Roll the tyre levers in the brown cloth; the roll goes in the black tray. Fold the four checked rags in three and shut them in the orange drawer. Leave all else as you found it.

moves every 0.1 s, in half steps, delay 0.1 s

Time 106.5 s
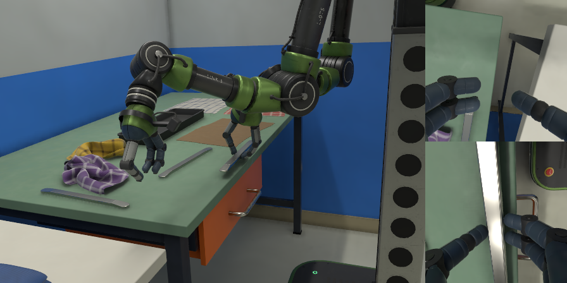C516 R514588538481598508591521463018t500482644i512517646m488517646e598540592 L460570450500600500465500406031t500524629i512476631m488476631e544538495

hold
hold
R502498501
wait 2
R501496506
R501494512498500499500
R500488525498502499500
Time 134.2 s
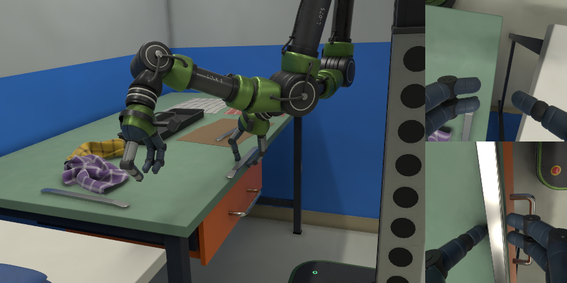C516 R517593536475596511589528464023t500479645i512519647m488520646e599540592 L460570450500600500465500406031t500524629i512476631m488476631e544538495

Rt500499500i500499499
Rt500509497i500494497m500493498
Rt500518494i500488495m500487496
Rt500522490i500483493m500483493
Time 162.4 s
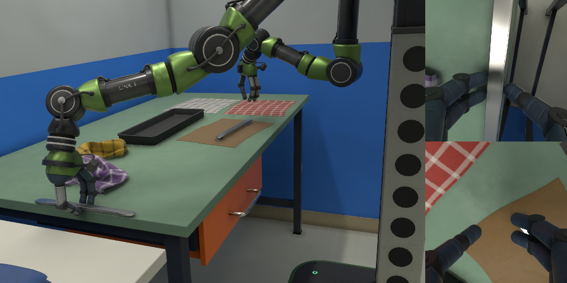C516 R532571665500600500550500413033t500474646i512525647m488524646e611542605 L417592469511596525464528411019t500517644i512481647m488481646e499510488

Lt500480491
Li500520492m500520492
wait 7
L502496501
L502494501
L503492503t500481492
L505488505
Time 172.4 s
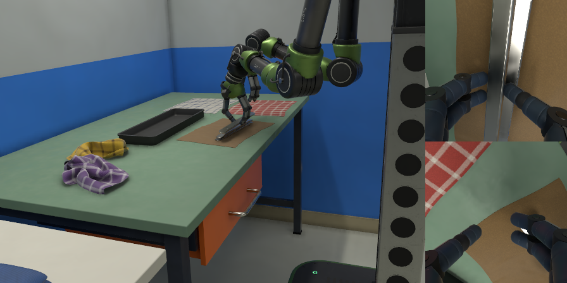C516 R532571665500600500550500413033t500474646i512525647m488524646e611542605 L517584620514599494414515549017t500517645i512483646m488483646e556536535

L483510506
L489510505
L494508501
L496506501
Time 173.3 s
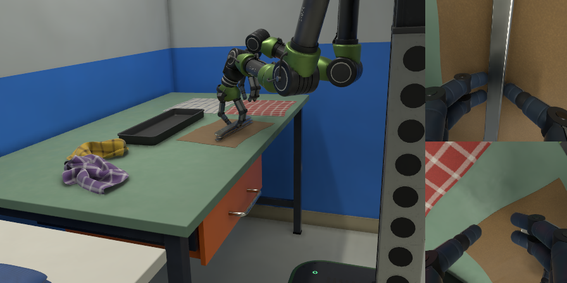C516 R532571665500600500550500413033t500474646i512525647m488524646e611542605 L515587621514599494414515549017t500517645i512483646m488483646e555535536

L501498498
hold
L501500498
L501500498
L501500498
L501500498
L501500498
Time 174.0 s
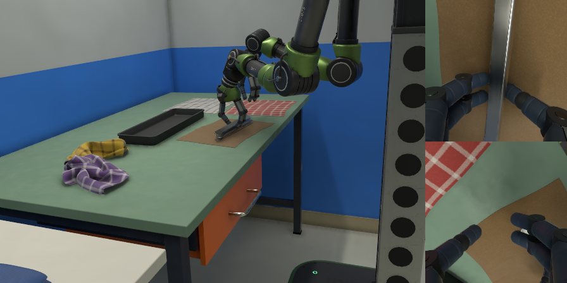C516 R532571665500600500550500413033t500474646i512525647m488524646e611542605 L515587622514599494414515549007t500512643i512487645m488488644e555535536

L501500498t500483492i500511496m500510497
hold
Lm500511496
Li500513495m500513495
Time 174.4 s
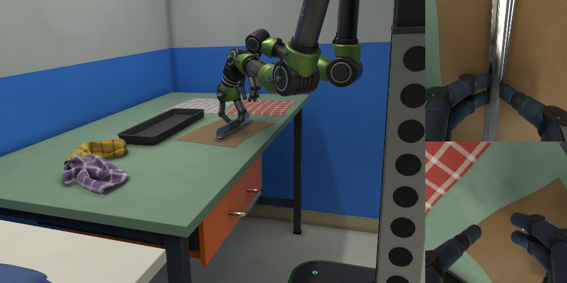C516 R532571665500600500550500413033t500474646i512525647m488524646e611542605 L514587622514599494414515549004t500510643i512488644m488489644e555535536

hold
hold
hold
hold
hold
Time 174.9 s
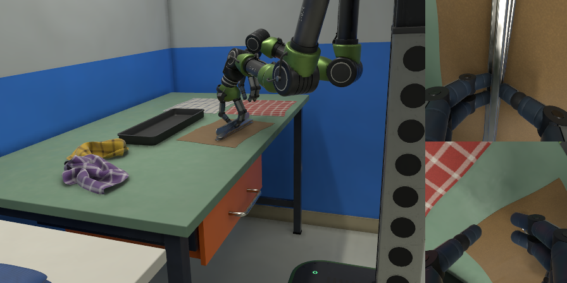C516 R532571665500600500550500413033t500474646i512525647m488524646e611542605 L515587622514599494414515549004t500510643i512489644m488489644e555535536

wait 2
L501500496500498498500m500514494
L501498496499498496500
L501496498496498493500
L501494498494500491500
L502494500491500488500
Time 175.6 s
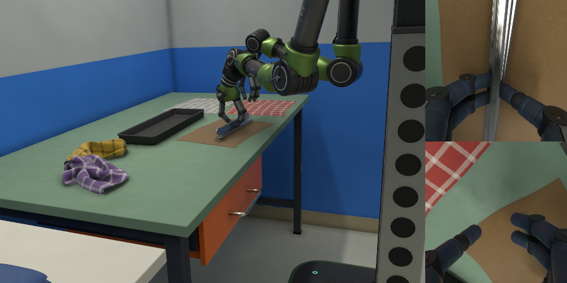C516 R532571665500600500550500413033t500474646i512525647m488524646e611542605 L515587621516599493414517548004t500510643i512489644m488489644e554534537

L500494498487500482500
L498494500487500481500
L500494500487500479500
L500496500488500478500
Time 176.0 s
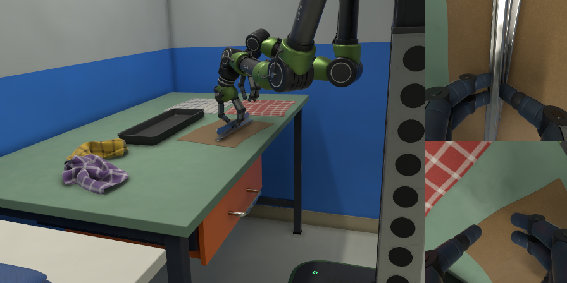C516 R532571665500600500550500413033t500474646i512525647m488524646e611542605 L515587621524596487416527547004t500510643i512489645m488489644e551532541

L500496498488500476500
L500496498488500476500
L500496498488500478500
L500496498489500482500
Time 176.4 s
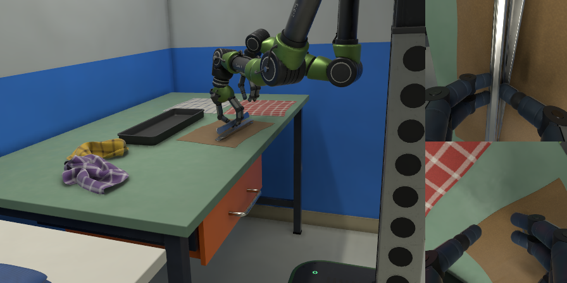C516 R532571665500600500550500413033t500474646i512525647m488524646e611542605 L515586621536591480421541545004t500510643i512489645m488489644e547528547

L500496498490500484500
hold
L501496498496500493500
Lt500484493m500515493
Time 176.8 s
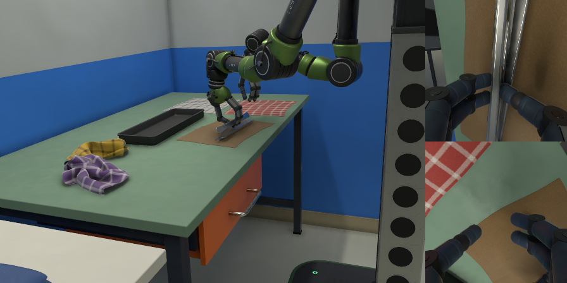C516 R532571665500600500550500413033t500474646i512525647m488524646e611542605 L515586621545586475425552542004t500510643i512489645m488489644e543525552

L501498498500500498500
hold
hold
hold
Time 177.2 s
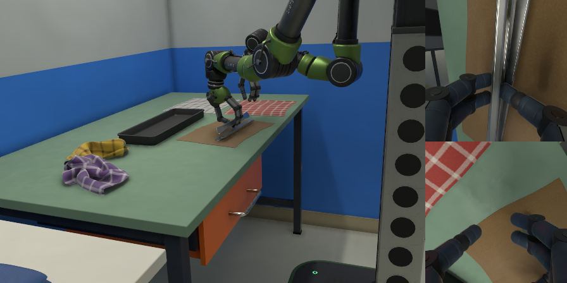C516 R532571665499600500550500413033t500474646i512525647m488524646e611542605 L515586621546585474426553541004t500510643i512489645m488489644e543524552

hold
hold
L501500498
hold
L501502498
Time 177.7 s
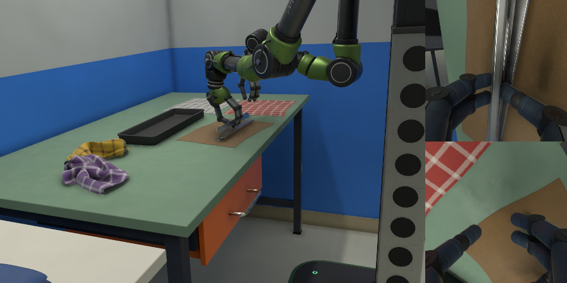C516 R532571665500600500550500413033t500474646i512525647m488524646e611542605 L515586621546585474426553541004t500510643i512489645m488489644e543524552

hold
hold
L501500498
hold
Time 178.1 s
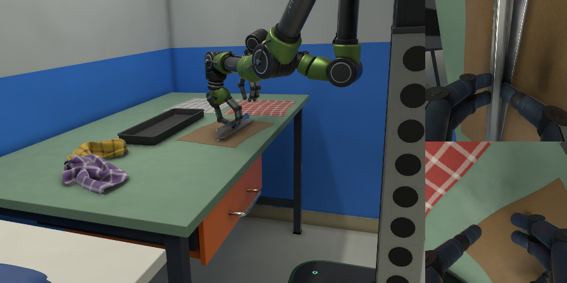C516 R532571665500600500550500413033t500474646i512525647m488524646e611542605 L515587621546585474426553541004t500510643i512489645m488490644e543524552

L501500498
L501500498
hold
L501500498
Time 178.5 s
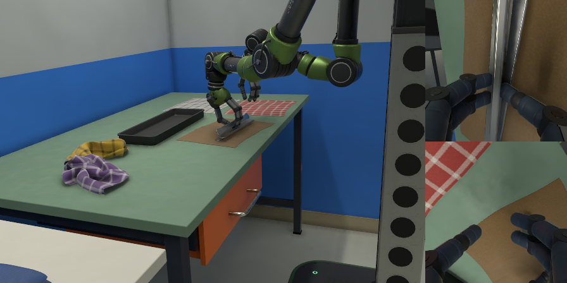C516 R532571665500600500550500413033t500474646i512525647m488524646e611542605 L515587621546585474426553541004t500510643i512489645m488490644e543524552

L501500498t500484492i500512495m500515492
L501502498
hold
hold
hold
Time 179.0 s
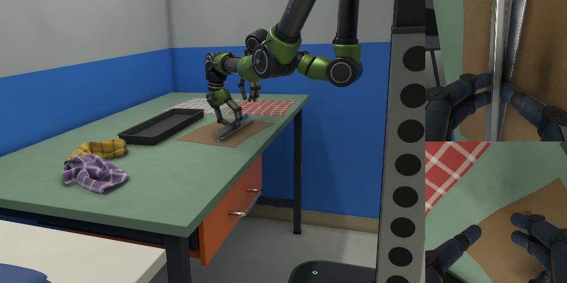C516 R532571665500600500550500413033t500474646i512525647m488524646e611542605 L515588621546585474426553541004t500510643i512489645m488490644e543524552

L501496498
L500496498
hold
L500496498
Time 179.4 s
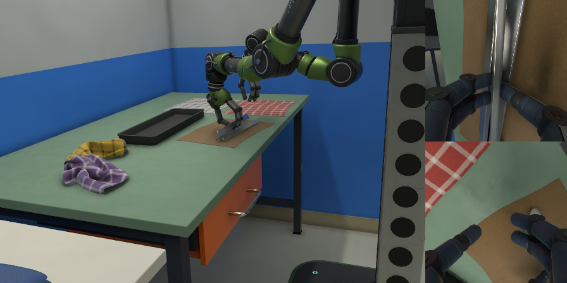C516 R532571665500600500550500413033t500474646i512525647m488524646e611542605 L515588621546585474426553541004t500510643i512489645m488490644e543524552

hold
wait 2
L501496498
L503496497500502500500
L505494495
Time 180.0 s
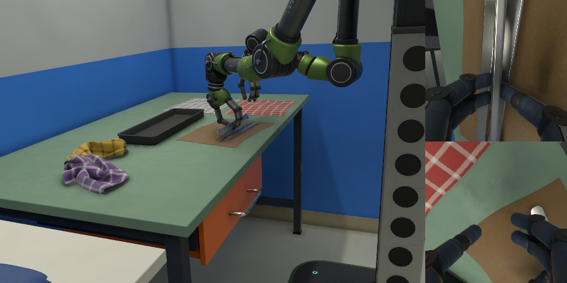C516 R532571665499600500550500413033t500474646i512525647m488524646e611542605 L515588621546585474426553541004t500510643i512489645m488490644e543524552

L507494494500504500500
L508492492500504500500
L512494491500506500500
L514494490
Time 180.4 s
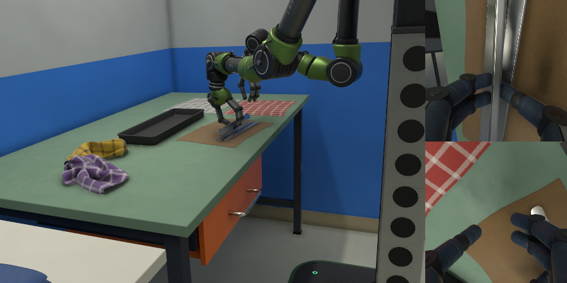C516 R532571665500600500550500413033t500474646i512525647m488524646e611542605 L516587621546585473427553543004t500510643i512489645m488490644e543525552

L514498490500504500500
L514498490
L514498490500502500500
L513500493500502500500
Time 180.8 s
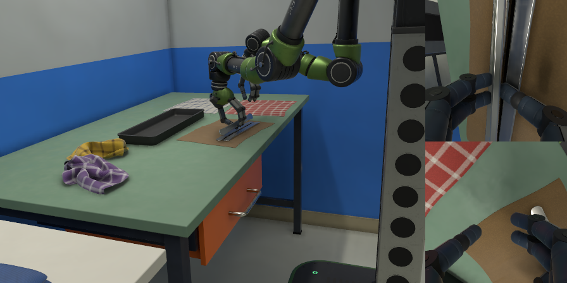C516 R532571665500600500550500413033t500474646i512525647m488524646e611542605 L518587619545585472428553544004t500510643i512489645m488490644e545526550

L509502494
L505502495
L503502495
hold
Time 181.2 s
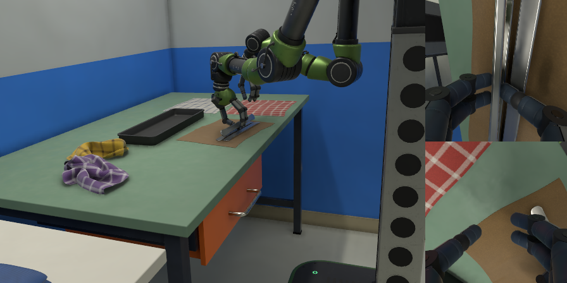C516 R532571665500600500550500413033t500474646i512525647m488524646e611542605 L519588619545585472428553545004t500510643i512489645m488490644e545527549

hold
hold
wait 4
L501500498t500492497i500506498m500508497
L501498498t500501500i500501500m500501500
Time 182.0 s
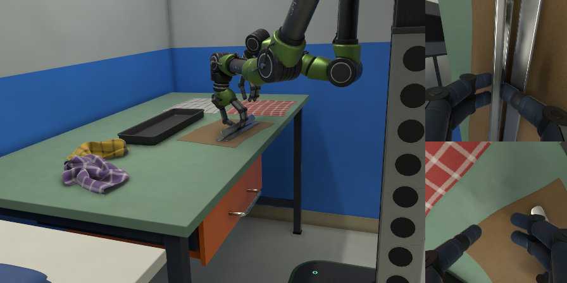C516 R532571665500600500550500413033t500474646i512525647m488524646e611542605 L519588619545585472428553545004t500510643i512489645m488490644e546527549

L501498498504500507500t500502500i500499500m500499500
L501496498510500514500t500503500i500498500m500498500
L500496498513500521500t500504500i500496499m500497499
L500496498517498527500t500510501i500491500m500491500
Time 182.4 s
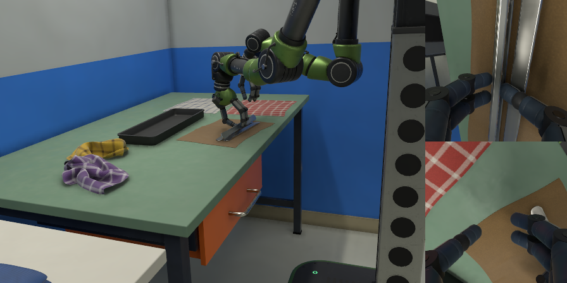C516 R532571665500600500550500413033t500474646i512525647m488524646e611542605 L519588619542586473427550546008t500512643i512487646m488487645e547528548

L501496498519498528500t500517502i500488501m500488502
L503496497520498530500t500519502m500489502
L501498496520498530500t500518502i500494501
L501500496518500531500t500516502
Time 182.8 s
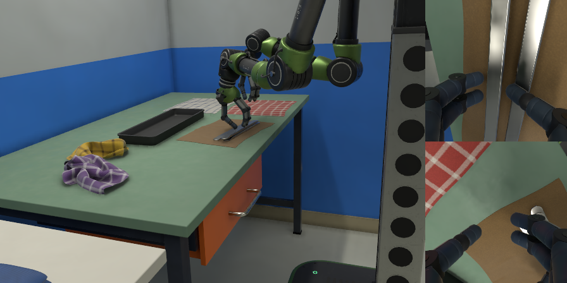C516 R533571665499600500550500413033t500474646i512525647m488524646e611542605 L519587619527595484419531550032t500524644i512475646m488476646e553534539

L501502498513500521500t500512502m500498501
Li500499500
L500502498
Lt500502501
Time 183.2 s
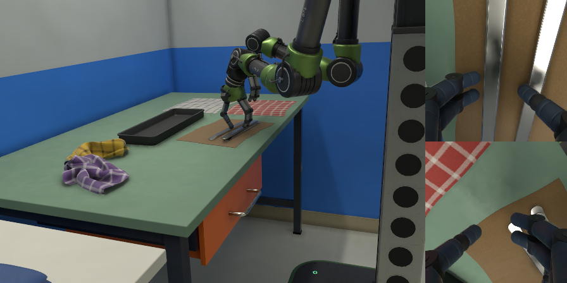C516 R532571665499600500550500413033t500474646i512525647m488524646e611542605 L519587619516598491416518551044t500535645i512474646m488473647e556536535

Lt500500501
Lt500499501
Lt500498501
L501500498t500498500
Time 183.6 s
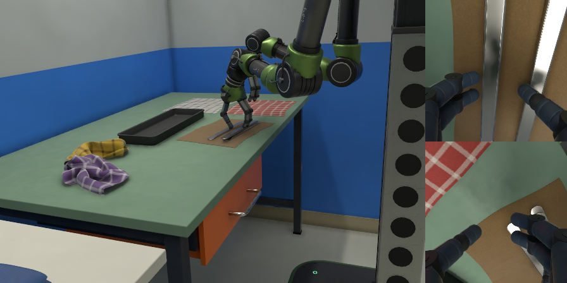C516 R532571665499600500550500413033t500474646i512525647m488524646e611542605 L519587619515598491416518551044t500534646i512473646m488473647e556536534

Lt500497500
Lt500497499
Lt500497499
Lt500507499i500491500m500491500
L501498498500500502500t500516500i500482500m500482500
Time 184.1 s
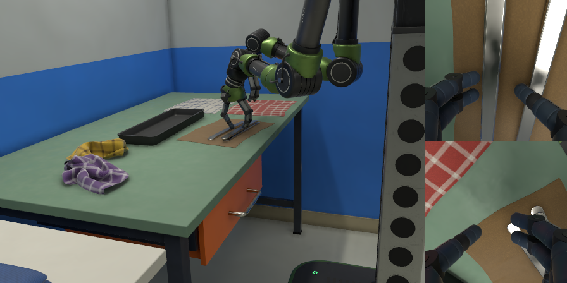C516 R532571665500600500550500413033t500474646i512525647m488524646e611542605 L519587619516598491416518551040t500530646i512473646m488473647e556536534

L501496498501500504500t500523500i500476500m500476500
L500494498503498505500t500524500i500479500m500479500
L500492498503498505500t500521499
L498490499504498507500t500515498
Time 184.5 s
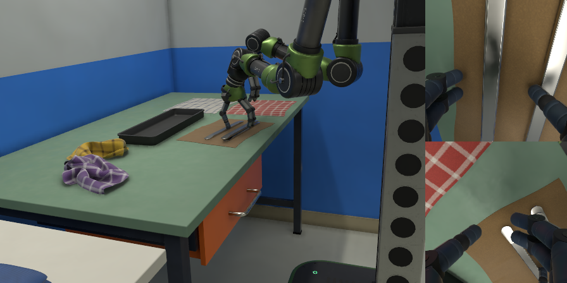C516 R532571665499600500550500413033t500474646i512525647m488524646e611542605 L519587619514599492416516551083t500550646i512451647m488450647e557536534

L498488500506500509500t500509498i500497500
L496490501507500511500t500503499
L495494503507498511500t500495501
L493496504506498509500t500493501
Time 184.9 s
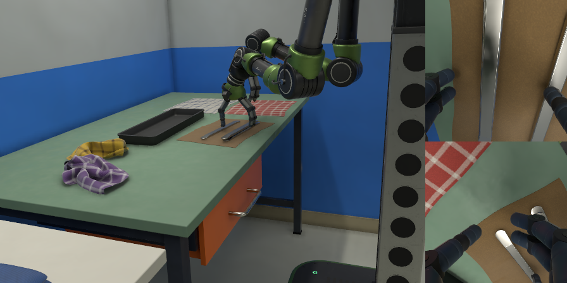C516 R532571665500600500550500413033t500474646i512525647m488524646e611542605 L518586619510599494415511551103t500565644i512444647m488445647e558537532

L491498504504498509500t500494501
L491498504504500509500
L491498504504500509500
L493498504504500507500t500499500
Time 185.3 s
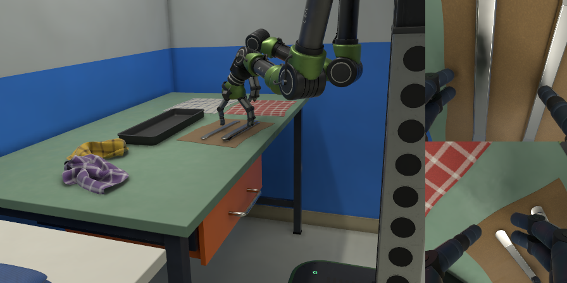C516 R532571665500600500550500413033t500474646i512525647m488524646e611542605 L516585620504600498414504551096t500558645i512444647m488445647e558537532

L494500501503500505500
L496500501503500503500
hold
hold
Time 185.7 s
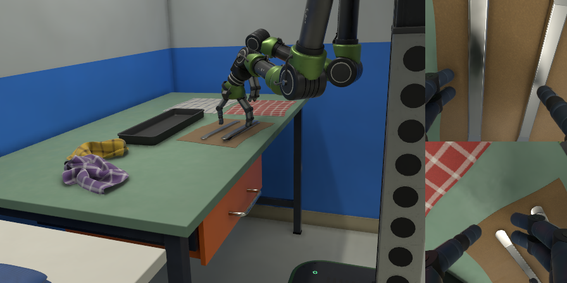C516 R532571665500600500550500413033t500474646i512525647m488524646e611542605 L515585621501600499414501551096t500557645i512444647m488445647e558537531

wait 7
L501500498
L501504498
L501508498
L501512498
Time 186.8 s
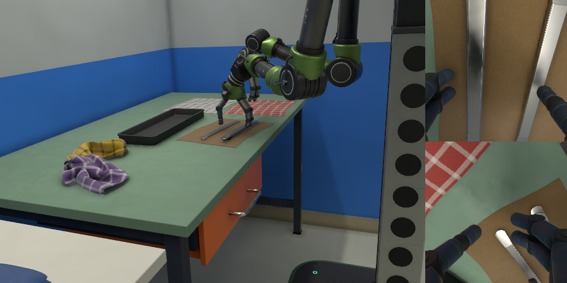C516 R532571665500600500550500413033t500474646i512525647m488524646e611542605 L515586621501600500414501551096t500557645i512444647m488445647e558537531

L501514498
L500514498
L500514498
L500514498
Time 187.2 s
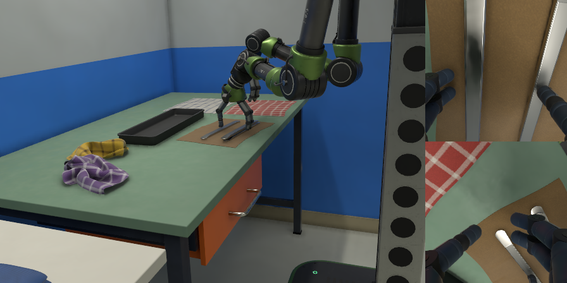C516 R532571665500600500550500413033t500474646i512525647m488524646e611542605 L515588621501600499414501551096t500557645i512444647m488445647e558537531

L501512498
hold
L503512497
hold
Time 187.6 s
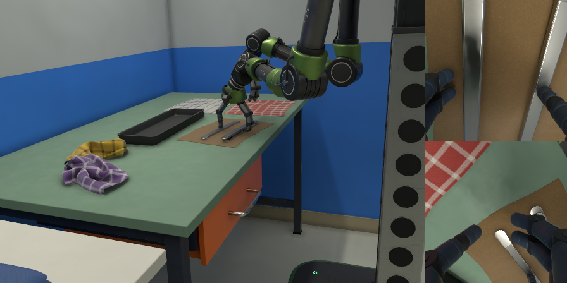C516 R533571665499600500550500413033t500474646i512525647m488524646e611542605 L515589621499600500414499550096t500557645i512444647m488445647e559537531

L501510498
hold
Lt500500501
Lt500499501
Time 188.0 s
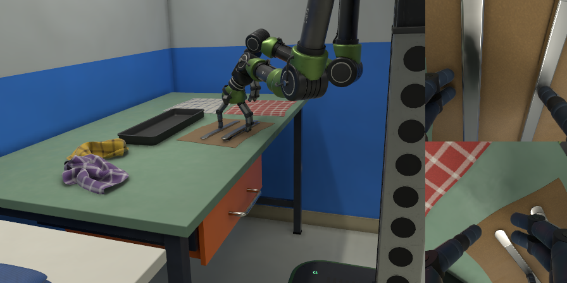C516 R532571665499600500550500413033t500474646i512525647m488524646e610542605 L515589621499600501414498550096t500558645i512444647m488445647e559537530

Lt500499501
Lt500490501i500507500m500507500
Lt500487500i500511499m500510499
Li500511499m500510499
Lt500487500i500512500m500511500
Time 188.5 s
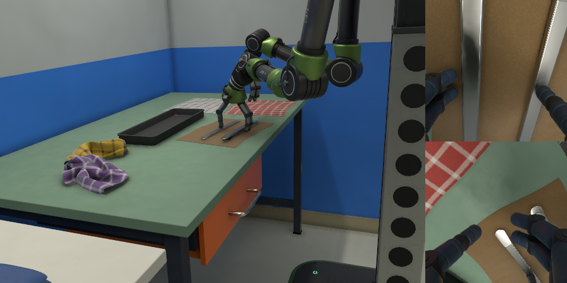C516 R532571665499600500550500413033t500474646i512525647m488524646e610542605 L515589622498600501414498550088t500555645i512450647m488450647e559537530

Lt500486500i500499500m500498500
Lt500486501
Lt500486501i500495500
Lt500487501
